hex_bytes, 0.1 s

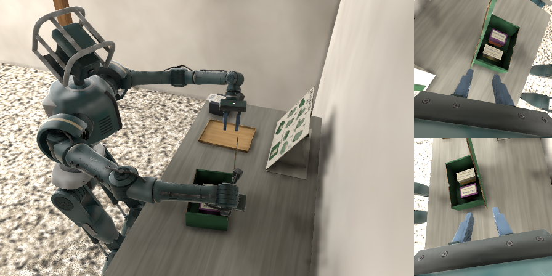R 88 877 763, 8 82 57, 98 2 -17, 40. L 121 872 1183, -6 84 -54, -100 -7 1, 40. Base. Camera 1136, 1 62 79, 100 -2 0

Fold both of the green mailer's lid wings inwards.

7FF810805800800800A2E7EC7628217DD81E86DA22800800800
